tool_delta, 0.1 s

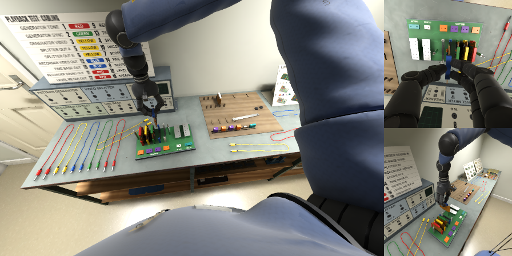R -204 471 480, 1 100 0, -98 1 -19, 5, tips 0 -14 175, 15 14 177, -15 14 178. Base. Head -7 52. Camera 712, 0 79 62, 100 0 0

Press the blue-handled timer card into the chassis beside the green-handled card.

R505507514499500500495t500533480i500473486m500471486 B500500500
